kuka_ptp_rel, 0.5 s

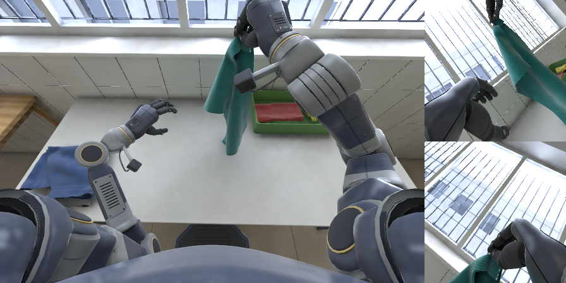R joints 37 68 -54 128 17 -70 47, 506 -65 1312, 78 29 -56, 52 19 83, 0, tips 12 46 122, 21 48 125, 2 51 127, -13 47 121, -27 49 109. L joints 69 -2 -44 122 68 -72 -55, 453 151 1062, 56 -43 -71, -55 44 -71, 62, tips 15 -8 125, 21 -85 125, 4 -85 126, -13 -85 122, -28 -89 109. Torso joints 639. Base. Head 0 58. Camera 102 0 1486, 53 0 -85, 0 -100 0

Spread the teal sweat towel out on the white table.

R: PTP_REL {A1 -0.06, A2 0.09, A3 0.05, A4 -0.02, A5 0.05, A6 -0.08, A7 0.02}
L: PTP_REL {A1 8.14, A2 -22.82, A3 -2.85, A4 1.80, A5 2.09, A6 0.09, A7 -20.41}
L: GRIP(52.1)
L: SET_thumb({thumb_x 0.1, thumb_y -1.8, thumb_z -0.5})
L: SET_index({index_x 0.0, index_y 0.8, index_z 0.0})
L: SET_middle({middle_x 0.0, middle_y 0.4, middle_z -1.0})
L: SET_little({little_x 0.2, little_y 3.9, little_z 0.2})
